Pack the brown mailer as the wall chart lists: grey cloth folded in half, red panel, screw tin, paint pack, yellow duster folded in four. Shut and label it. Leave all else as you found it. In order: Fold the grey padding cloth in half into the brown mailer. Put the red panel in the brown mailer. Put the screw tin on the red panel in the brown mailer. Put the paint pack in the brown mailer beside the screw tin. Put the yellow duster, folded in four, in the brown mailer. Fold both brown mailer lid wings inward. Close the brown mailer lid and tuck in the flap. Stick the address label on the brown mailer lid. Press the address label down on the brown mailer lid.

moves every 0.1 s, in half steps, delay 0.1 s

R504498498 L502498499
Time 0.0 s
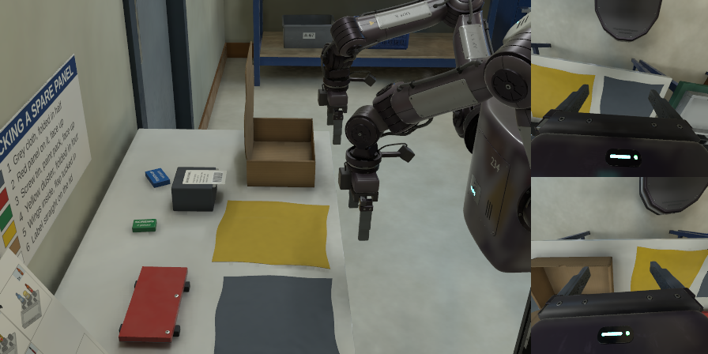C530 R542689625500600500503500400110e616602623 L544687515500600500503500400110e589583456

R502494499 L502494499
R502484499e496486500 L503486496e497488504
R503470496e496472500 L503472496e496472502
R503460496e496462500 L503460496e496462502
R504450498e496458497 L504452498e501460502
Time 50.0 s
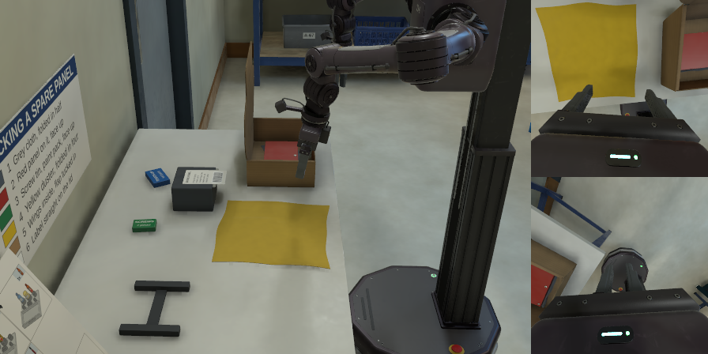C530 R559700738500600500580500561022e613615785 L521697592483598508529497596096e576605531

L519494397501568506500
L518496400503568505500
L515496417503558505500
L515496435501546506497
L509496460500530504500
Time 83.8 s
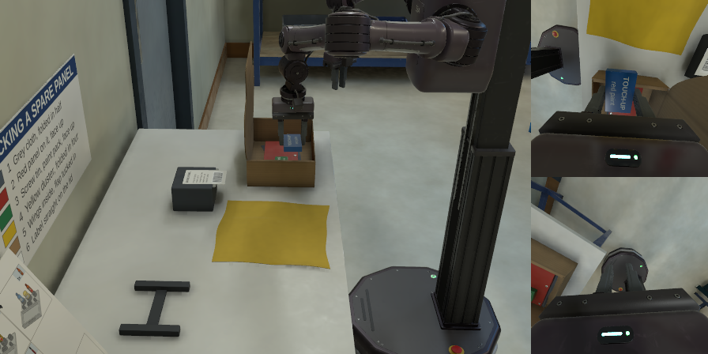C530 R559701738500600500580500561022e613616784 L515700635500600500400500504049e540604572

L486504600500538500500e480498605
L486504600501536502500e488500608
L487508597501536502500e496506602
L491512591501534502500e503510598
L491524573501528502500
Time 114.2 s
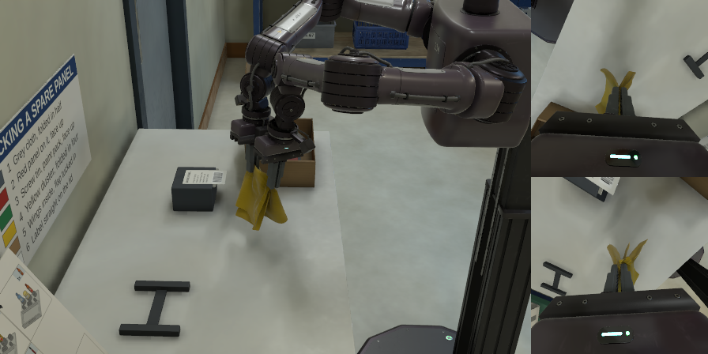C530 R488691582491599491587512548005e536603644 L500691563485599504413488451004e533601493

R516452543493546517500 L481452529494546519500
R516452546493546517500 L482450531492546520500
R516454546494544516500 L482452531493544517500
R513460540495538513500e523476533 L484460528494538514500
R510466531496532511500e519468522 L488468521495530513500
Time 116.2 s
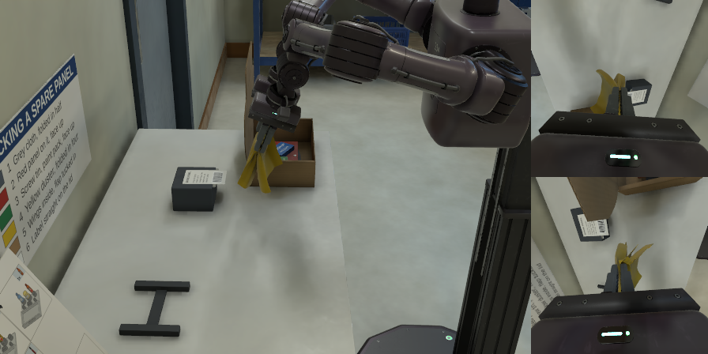C530 R494674598466594496594534495005e547595667 L492674574466594509406466505004e535590499

B499496500
B498489500
R504498503498502501500 B497479500
B496469501
R503500512 B495462501
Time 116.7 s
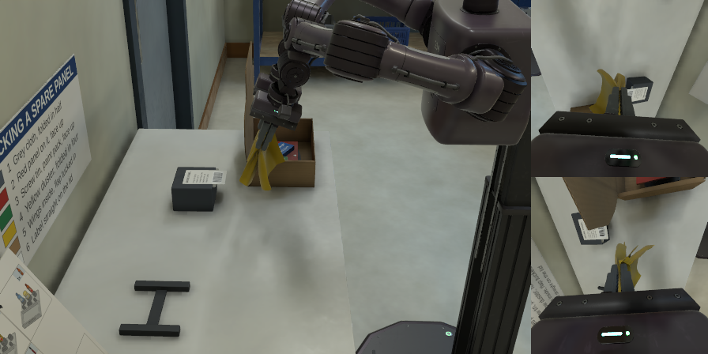C530 R495674605465594496594534495005e549595676 L494674581466594510406466505004e537590507

B494455501
B492449501
B492444501
B492442501
B491440501
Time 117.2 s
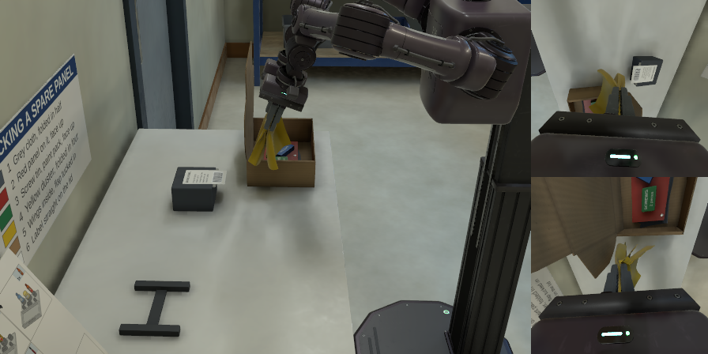C530 R501674634465594495594534495005e554595704 L500674610466594509406466505004e542590535

B491440501
B492441501
B492444501
B492448502
B493453501
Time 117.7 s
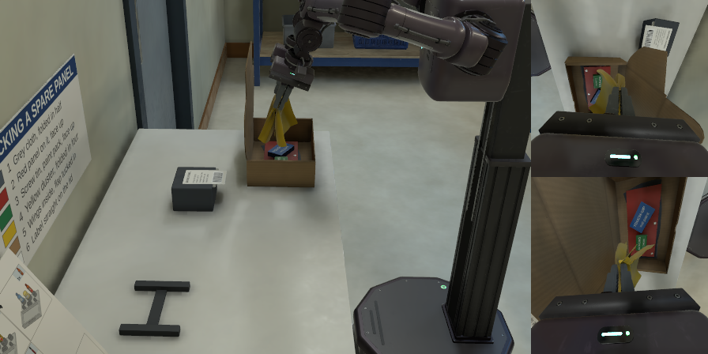C530 R506674664465594495594534495005e559595730 L505674639466594509406466504004e548590561

B494460501
B496468501
B497477501
L501500493 B498485500
hold
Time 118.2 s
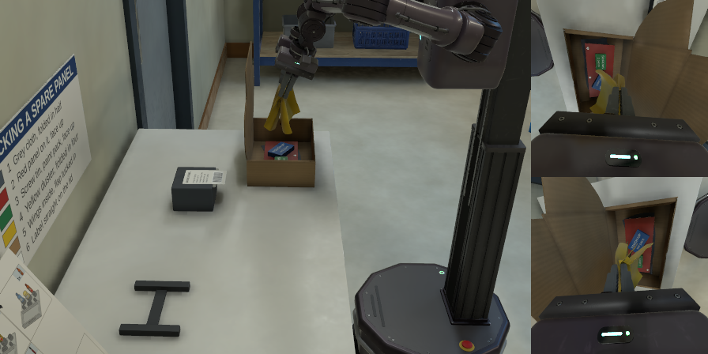C530 R510674682465594495594534495005e562595749 L509674657466594509406466504004e552590581

hold
hold
hold
R502498504500500500500
hold
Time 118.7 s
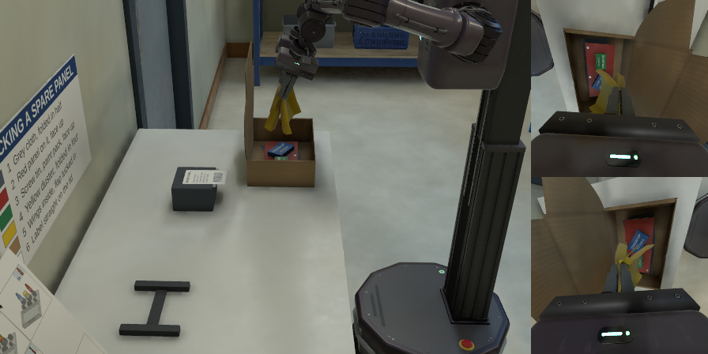C530 R510674681466594495594534496005e562595751 L509675657466594509406466504004e552590583

hold
hold
hold
hold
hold
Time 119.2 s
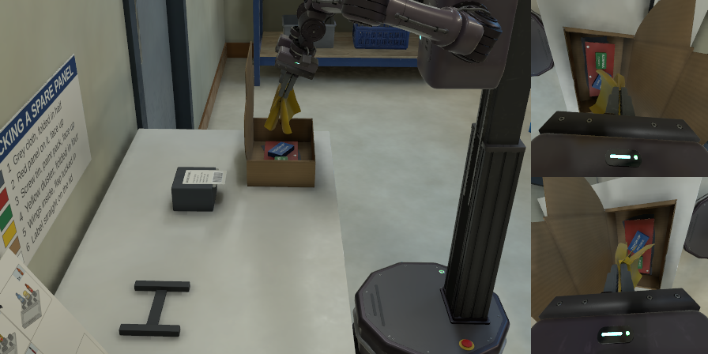C530 R510674682466594495594534496005e562595751 L509674657466594509406466504004e552590583

hold
hold
hold
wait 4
R483512502501500511500 L483510502500500509500
R464526504501500520500 L464524504501500520500
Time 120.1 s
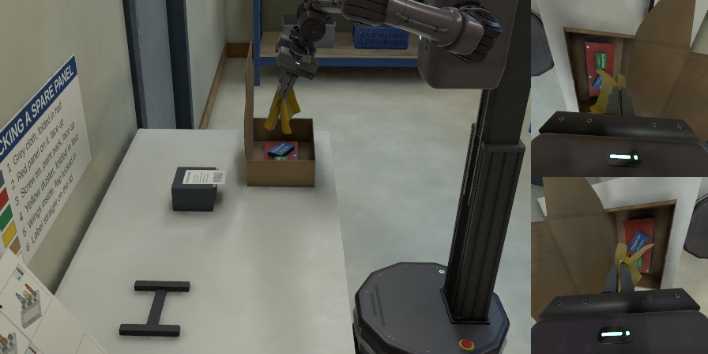C530 R510674682466594495594534496005e562595751 L509674657466594509406466504004e552590583

R452538506501500526500 L451538504500500527500
R446544504501500530500 L444544505501500530500
R450550502501500530500 L449548505501500530500
R456550501501500529500 L456548501501500529500e487534515
R465542501501500524500 L466542499501500524500e490526516
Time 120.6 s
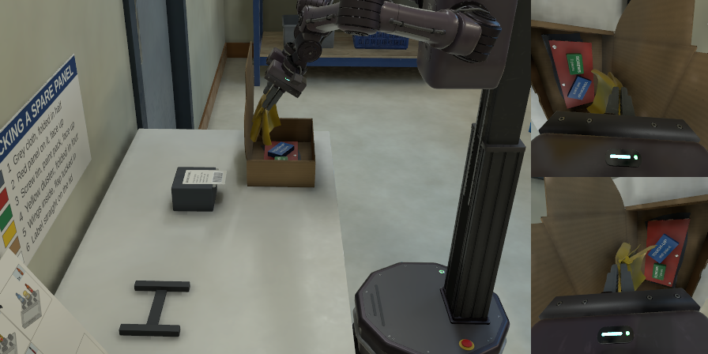C530 R497685683445583496583555496005e560602751 L495685659445583509417445504004e549597586

R476532501500500518500 L476532501501500520500
R487520500499500512500 L487520500501500511500
R494510501499498507500 L493510499501500506500
hold
R502498499
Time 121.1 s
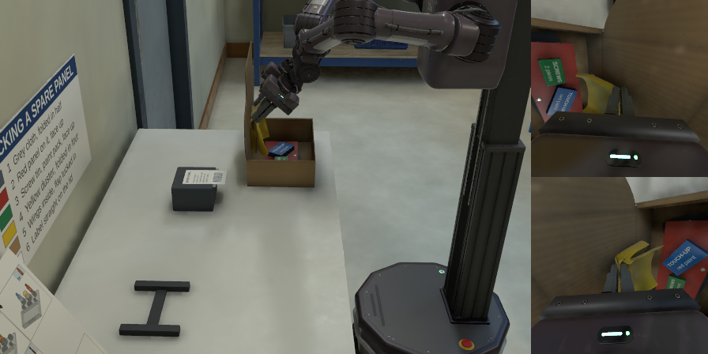C530 R490694683433574496574567497005e559608751 L489693659434574510426433503004e547602588

hold
L502498499
hold
hold
hold
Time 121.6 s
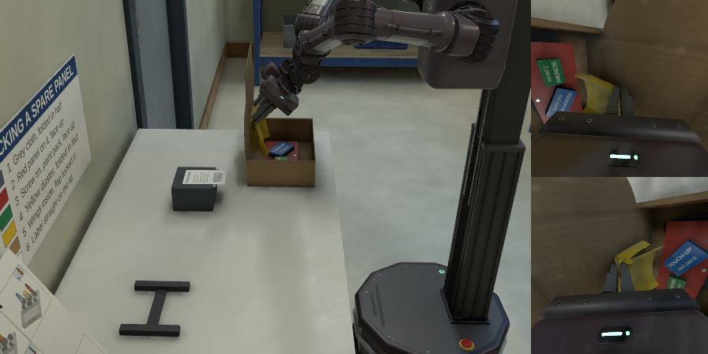C530 R490694683433574496574567497005e559608751 L489694659434574510426433503004e547602588

R501498497
hold
hold
R504498498
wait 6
R502514499 L502514499
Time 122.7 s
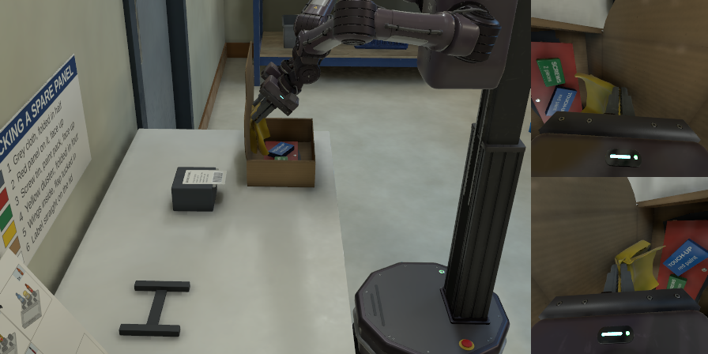C530 R490694683433574496574567497005e559608751 L489694659434574510426433503004e547602588

R504532500499500498500e490512489 L504532498501500497500
R509544500499500494500 L511546499501500493500
R517548498501500488500 L517550498499500489500
R535552499501500479500 L534550497499500480500
R550548498499500471500 L550546498499500471500e496518506
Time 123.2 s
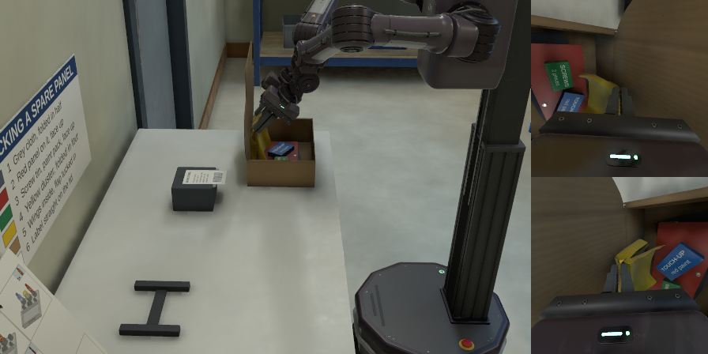C530 R492704683439579496579561497005e558613749 L491705659439579510421439503004e546608589

R558542496498500472500 L558542496499500471500e498512505
R561538497499500474500 L561540497499500474500
R559536498499500476500 L559538498499500476500
R557534499499500476500e497510493 L555534500499500476500
R555532498500500478500 L554532496498500479500
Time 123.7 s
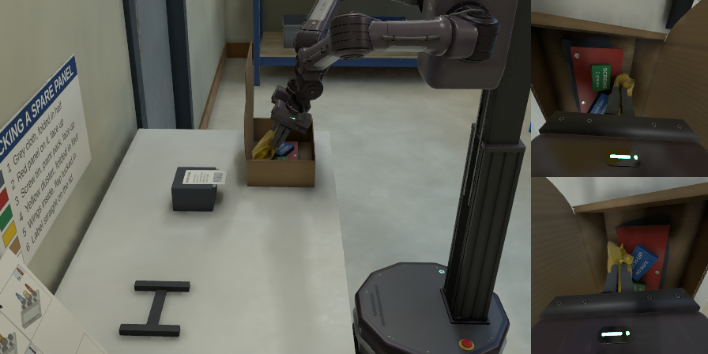C530 R506715682458591495591542496005e558616748 L505715658459591509409458504004e546611590

R549528496499500480500 L549528496499500480500
R547528497499500480500 L547528497499500480500
R546526498499500480500 L544524499499500480500
R533518500499500485500 L533518500499502485500
R520510499500500491519 L520510499501502493521
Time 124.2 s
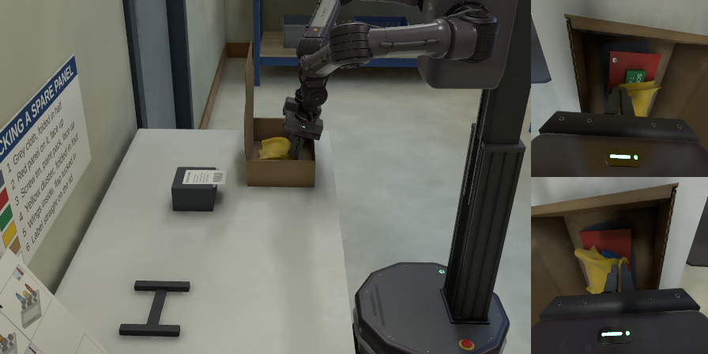C530 R520724682478597494597522496005e557620747 L519724658479597508402479504004e546617590

R511504499 L511504499501500497500
L505500497
hold
hold
hold
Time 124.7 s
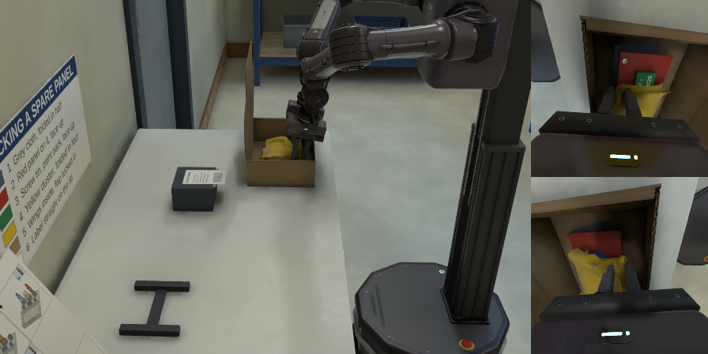C530 R522725682481598494598519496024e557621747 L521725657481598508402481505024e546617590

hold
hold
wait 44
R504484500 L506484499
R509468500501500502500 L508466498e499476498
R512450501 L509448496
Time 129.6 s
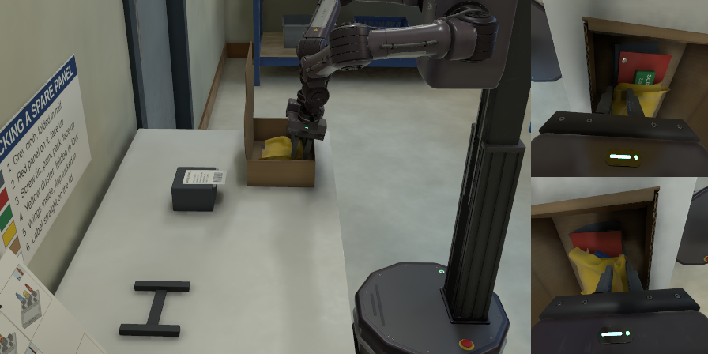C530 R522722682480598494598520496024e557619748 L521722657481598509402481504025e546615589

R510436506499500498500 L509436491499500498500
R504420513499500494500e511454517 L504422485499500494500
R499412521499500489500e511446514 L498412479499502489500
R496410529501492488500e516452519 L495410471499508489500
R496412533503480488506 L492412466497518490506
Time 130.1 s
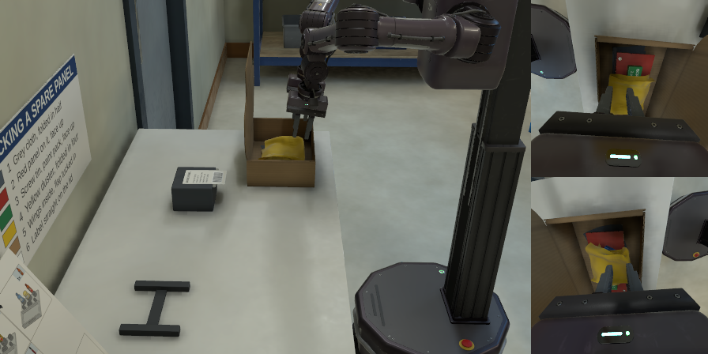C530 R523700687486599494599514498024e561607754 L521700653487599508401487507025e549602581

R496418542505464491500 L492420457494536492500
R494426552505448493513e526440516 L490428447493552495512
R491434560506434495500e528436513 L486434440494568496500
R489438565508424498512e528450513 L486438434492578497506
R489442570508418498500e529454510 L484440430492582497500
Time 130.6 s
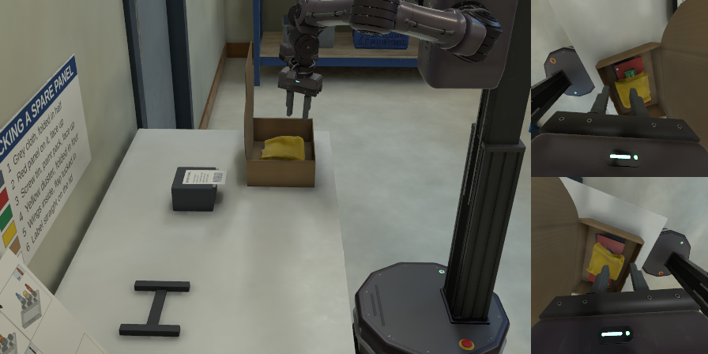C530 R521682700495600494590507543042e568594759 L518682640495600507414493551042e555592573

R488442568508414498507e529444499 L485442432493584499507
R485448561508414498500e521450492 L482448440494584501500
R480454550506416499500e511462486 L476456447494584501500
R474466539504416500500 L470466461494586501500
R467474527503416501500 L464476475496586502500e502472528
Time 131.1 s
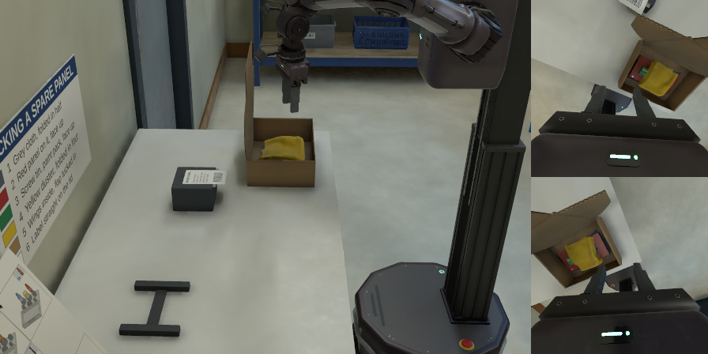C530 R516668716499600498531502595049e576581760 L512668623499600502477498597050e563581569

R460484513501416502500 L460486491499584503500e495476536
R457492503501414502500 L457492499500584504500
R454496498500414504500 L455496504500584504500e480504536
R454496496498416505500e472506465 L454496507502584504500e477510540
R455496495499416503500e470510461 L456498506501584502500e477514540
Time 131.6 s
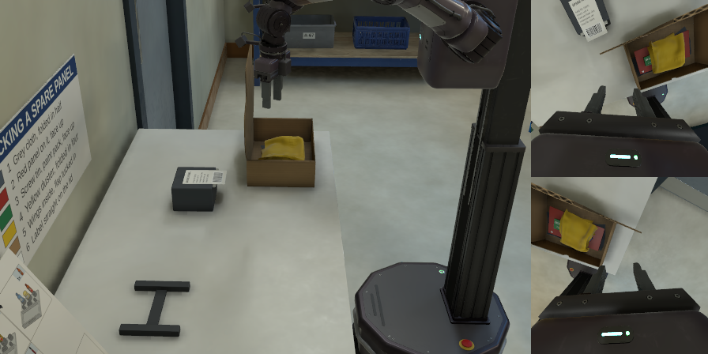C530 R504665719499600498453501588049e572576752 L499665622499600502555499584050e561576577

R455498495499416503500e467514458 L456498506502586504500e475516541
R454498496499414503500e466518457 L454498507504586503500e474518544
R456498497499418503500e465520455 L456496506502582504500e474520548
R463498498499430503500e470518457 L464496504502570504500e478522546
R474496497499444503500e475518461 L473498504501556502500e480520541
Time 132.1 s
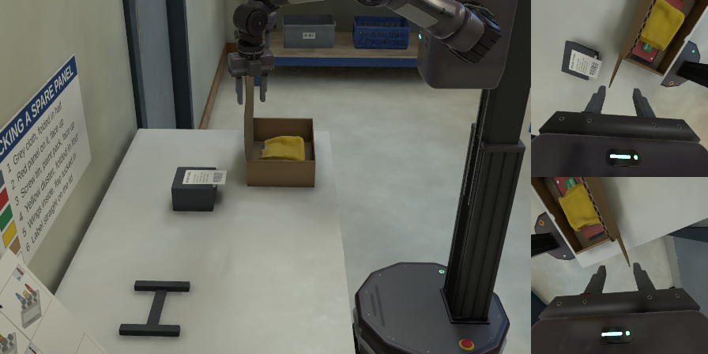C530 R489665718499600496403500523049e564580740 L485665624500600505599499514050e555580589

R486496498498464501500 L485498501501536502500e484518530
R495498498498480501500 L496498500501520502500e488516517
hold
R504498498
hold
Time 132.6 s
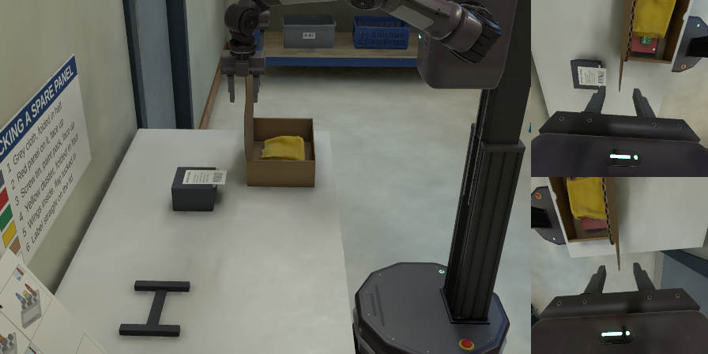C530 R487664718500600494400500504049e562581738 L483664624500600506600500495050e554582591

hold
L502500499
hold
R504500500
hold
hold
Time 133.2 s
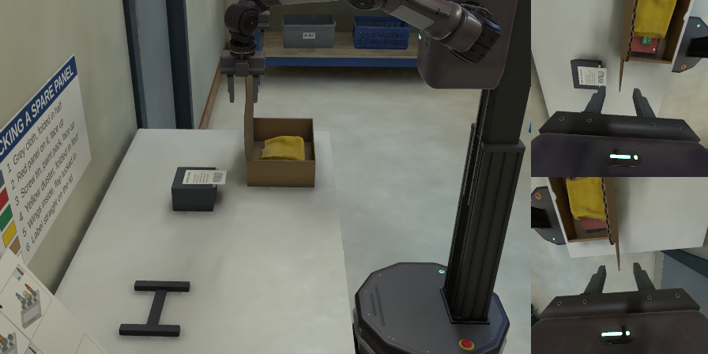C530 R487664718500600495400500505049e562581738 L482665624500600506600500496050e554582592

R506514499 L504512500
R506530499 L505528502
R504540500 L504542505
R503544501e486534503 L502546504
R504542500e484538503 L504542503
